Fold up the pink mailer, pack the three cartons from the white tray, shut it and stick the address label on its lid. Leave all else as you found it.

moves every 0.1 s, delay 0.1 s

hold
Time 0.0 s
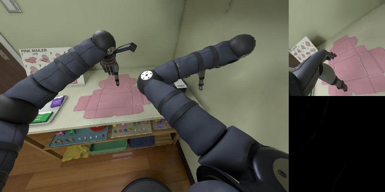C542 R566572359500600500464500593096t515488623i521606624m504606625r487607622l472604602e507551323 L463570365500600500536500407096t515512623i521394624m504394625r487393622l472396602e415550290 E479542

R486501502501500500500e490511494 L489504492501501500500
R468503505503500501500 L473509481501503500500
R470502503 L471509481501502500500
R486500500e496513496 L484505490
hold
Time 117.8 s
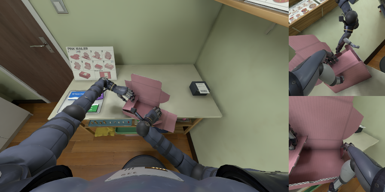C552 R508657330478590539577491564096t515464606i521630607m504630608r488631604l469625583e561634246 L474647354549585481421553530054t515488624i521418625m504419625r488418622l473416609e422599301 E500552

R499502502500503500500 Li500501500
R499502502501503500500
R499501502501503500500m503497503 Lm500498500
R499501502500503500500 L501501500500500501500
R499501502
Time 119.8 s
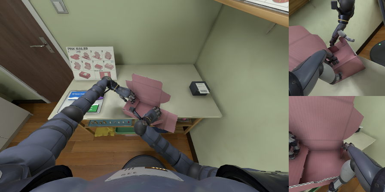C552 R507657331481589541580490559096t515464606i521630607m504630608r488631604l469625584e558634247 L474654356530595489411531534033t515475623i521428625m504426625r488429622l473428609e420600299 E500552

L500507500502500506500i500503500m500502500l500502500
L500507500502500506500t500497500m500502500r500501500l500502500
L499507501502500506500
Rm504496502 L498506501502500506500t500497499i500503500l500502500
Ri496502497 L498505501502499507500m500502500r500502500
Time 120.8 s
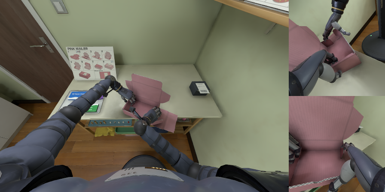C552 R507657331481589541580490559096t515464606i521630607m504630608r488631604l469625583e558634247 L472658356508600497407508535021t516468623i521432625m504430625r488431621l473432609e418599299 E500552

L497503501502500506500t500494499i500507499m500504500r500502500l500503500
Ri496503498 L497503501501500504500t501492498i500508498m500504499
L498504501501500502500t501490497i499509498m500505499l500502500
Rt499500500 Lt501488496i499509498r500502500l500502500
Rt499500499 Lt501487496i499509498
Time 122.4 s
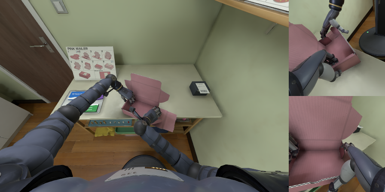C552 R507657331482589541580489560096t515463606i522629607m504631608r488631604l469625584e558634247 L471657357500600500407500536016t516466623i521435625m504434625r488434621l473437609e417598299 E500552

Ri494504497
Lt503472488i499518494m500509497r500503500
Lt503471487i499519494m500510497
L499502500
L499504500t503469485i500520493m500510496r500504499l500502500
Rt500500501 L500505500
L500506500t504467484i499521492
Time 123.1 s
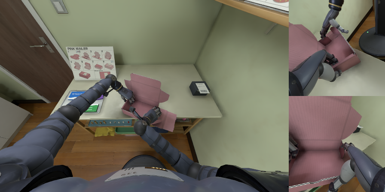C552 R507657331482589541580489560096t515464606i522629607m504631608r488631604l469625583e558634247 L471658357501600501407500536016t515466623i521436625m504434625r487434622l472438609e417598299 E500552

Ri494504496 L499507500
hold
Rt500500499i493505496m504495503
hold
hold
Ri493504496 L499505501498500498500
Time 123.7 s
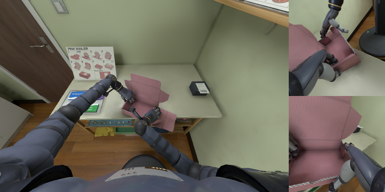C552 R507658332481589541580489560096t515463606i522630607m504631608r488631604l469625584e558634247 L471658357501600501407500536016t515466623i519436625m504435625r487435622l472439609e417598299 E500552

L498504501497500494500
L498503502497499492500
Rm504494503 L498502501497499492500
L498501501496499492500
L499500501496499492500
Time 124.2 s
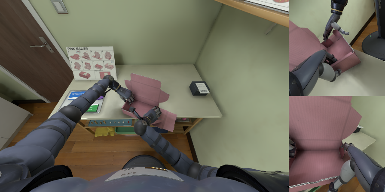C552 R507657331481589541580489560096t515463606i521630607m504631608r488631604l469625583e558634247 L470658357513599496408513536012t515463623i519437625m504436625r487435622l472437610e418599299 E500552

L499499501497499492500t504472486r501504499l501504499
Rm505494503 L499498501497499492500
Rt500500501i493504496 Lt503475487i501518493m501508497r500504499l501507498
L500498500r500503499
hold
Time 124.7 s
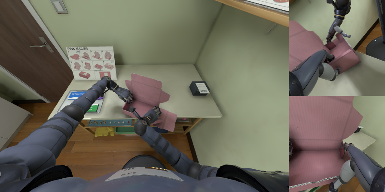C552 R507657331481589541580489560096t515463606i521630607m504631608r488631604l469625583e558634247 L470657357524597491410525535004t516459621i521441624m504440624r488438621l472436610e421599300 E500552

Rm505493503 Li499517493
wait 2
Rt500501500
Ri493503496
hold
Rt501500500
R500500499499500500500
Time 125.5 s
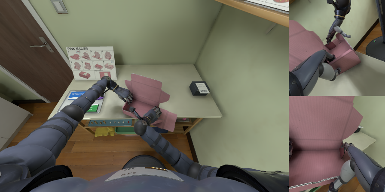C552 R507657331482589541580489560096t514464606i521630607m504630608r488631604l469625583e558634247 L470657357523597491410525535004t516459622i522441625m505440624r488438621l473437609e421599300 E500552

R502500498496497497500i493504496e504499505 L501500500501499504500
R504499496493493494500 L502501499503499508500
R505498495492491492500 L503501499504499510500
R505497495491490492500 L502501498504498510500e490498498
R505495495492490492500 L502501498504498510500
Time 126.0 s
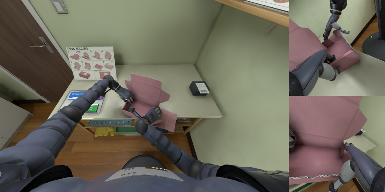C552 R509657329487595529571489569096t515464606i520630606m504630608r488631604l469625583e560633249 L470658357511599496407512536004t516460622i522442625m505440624r488439621l473438609e419599299 E500552

R505491495494490493500i495503497 L502502498504499510500
R506483493498488495500i496503497m505495502 L502502499
R507476493501487497500m505496502 L501504500500499502500
R505475494502486497500i497503498e520497506 Lt503472486m500505499r500501500l501502500
R500477496503486496500m505497501e517496509 L501504499500500500500
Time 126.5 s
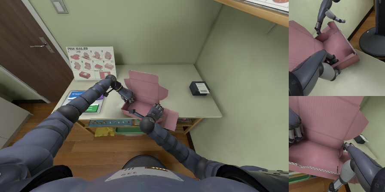C552 R513649326492597521553487584096t515464606i520630606m504628609r488631604l469625583e567633252 L470658357500600500406500535004t516461622i522443624m505441623r488439620l473441608e416598299 E500552

R486482498504485494500m505498501e505497512
R470487500505483493500e494497516 Lt503470484i498514494
R461490502506482492500m507500501
R458493503507482491500i501498501m501502499 L499504500
R458494503507482491500i502497502m498503499 Lt503473486i498517493m500506498l500502499
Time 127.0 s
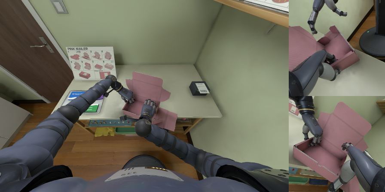C552 R500641325497596528522473594096t515464606i518633605m507627610r488631604l469625583e567631260 L471658357500600501406500535004t516460622i522442624m505441624r488439621l474440609e416598299 E500552

R461495502506483492500i502497502m498503498e485495519
R476497502503489495500m498502499
hold
R500500500
hold
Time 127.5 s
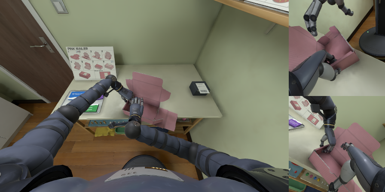C552 R487639326501594534500466594096t515464606i521630607m504630608r488631604l469625583e561629267 L471658357500600500406500535004t516460622i520442624m504440624r488439621l473440609e416598299 E500552

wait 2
Rt505503502i501501500 Lm500506497r500502500l500501500
Rt533524511i502504498m500504500r499501500
Rt559556505i504508495m500512500r498502500l498500500
Rt559587486i504509494m500516498r497509497l495499501
Rt525599464i504509493m500517494r496509496l493498501
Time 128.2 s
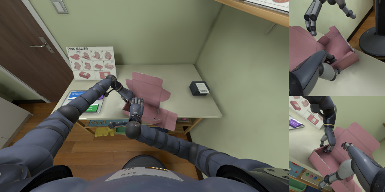C552 R487639326500594534500466594096t551488616i523634604m504637608r487632604l469625584e561629267 L471658357500600500406500535004t516460622i520441624m504440624r487439621l473440609e416598299 E500552

Rt485585461m500509495r497509495l493498501
Rt475549475m500503497
Rt484517493i500499501m500499501l498500500 Li500518492r500503499l499502500
Rt493497509i501492508m500480515r500491509l499499502
Rt489489516i502482516m501423521r502448523l502481515
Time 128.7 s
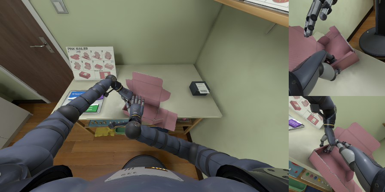C552 R487639326500594534500466594032t565600573i527643598m504653603r483644598l460623585e561629267 L471658357500600500406500535004t516460622i520442624m504440624r487440621l473440609e416598299 E500552

Rt480484518i502477517m501394483r506404500l511436515 Ll500503499
Rt474484512i501476515m501419446r507411456l517418480
Rt480489505r505454442l513443455
Rt489495500r501490465l508482460
Rt496497501i500497501m500500493r500499489l503500482
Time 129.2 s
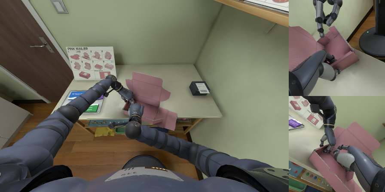C552 R487639326500594534500466594000t536581595i529613620m505540574r490537573l476537573e561629267 L471658357500600500406500535004t516460622i519442624m504441624r487440621l472441609e416598299 E500552

Rt500498500m500501494r500500494l501501493
R491506506
R474515515500499500500r500500498l500500499
R465520519r500500499
R468521518500498500500e477494511
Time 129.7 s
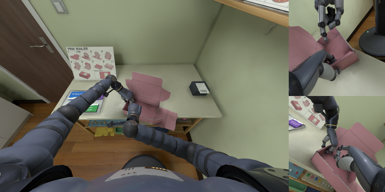C552 R482642329500594534500466594000t533578594i529610621m505540564r490537559l478538554e557628268 L470658357500600501406500535004t516460622i519442624m504441624r487440621l472441609e416598299 E500552

R478520513e489492516
R491518506e499494512
R498517502e503499503
R500517500e503501498
R500517500
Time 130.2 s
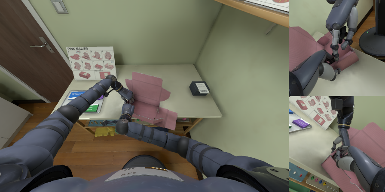C552 R472652334500594534498466594000t533578594i529610621m505540564r490537559l478538554e551626273 L471658357500600500406500535004t516460622i519442624m504441624r487440621l472441609e416598299 E500552

R501520501i500498501
R502520501i500494503 Lt501486495i501509497m500503499r500501500l500501500
Ri500491504 Lt501500500i501500500m500501500r501500500l501500500
Rt500498503i499488506 Lt500501500i500498500m500498500r500498500l500498500
R503514503t500497504i499486506 Lt500502499i499497500m500497500r500497500l500497500
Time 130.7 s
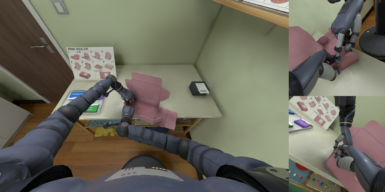C552 R471656335498592538498462592000t533580591i529620616m505540564r490537559l478538554e551627272 L470658357500600501406500535005t515461623i520441624m504441624r487440621l472441609e416598300 E500552

Rt499497505i499485507 Lt500502499i499496500m500496500r499496500l499496500
Rt499496506i499484507 Lt500510501i500492501m500492501r500493500l500491500
Rt500495506i499483507 Lt500511502i501493501m500494501r500493500l500490500
Rt500495506i500482507
Rt500495506i500481508 Lt500504501i501499500m500499501
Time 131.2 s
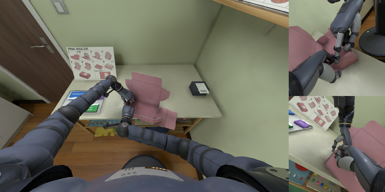C552 R471656335497592539499461592000t532580592i529619617m505540564r490537559l478538554e551627272 L470659357500600501406500535023t515471623i519433625m504432625r487432621l472431609e416598300 E500552

Rt500495506i500480508 Lt500502501i501499500
Rt500495506i499479508 Lm500499500
Rt500495506
Rt500495506i499478507
Rt500495506i499477507
Ri499476507
Rt500495505i499476507
Ri498475507
